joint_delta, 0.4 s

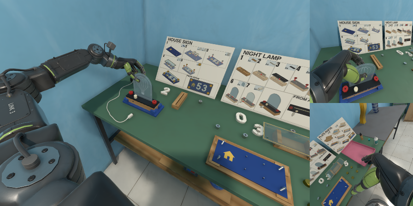R joints 77 114 -36 138 -82 76 -65, 321 -362 1108, 56 52 -65, 47 -84 -27, 96, tips 15 -12 123, 21 106 124, 4 106 125, -13 107 122, -28 104 102. L joints 80 87 -79 78 134 -50 -6, 496 476 959, 15 -64 -76, -99 -12 -10, 24, tips 15 -27 124, 23 -66 125, 7 -66 125, -10 -40 66, -22 -40 58. Torso joints 328. Base. Head 39 41. Camera 84 54 1305, 59 47 -66, 63 -78 0

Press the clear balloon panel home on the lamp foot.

L513498516475494461503501t500501500i500500500m500499499r500499504l501501501 B500500500
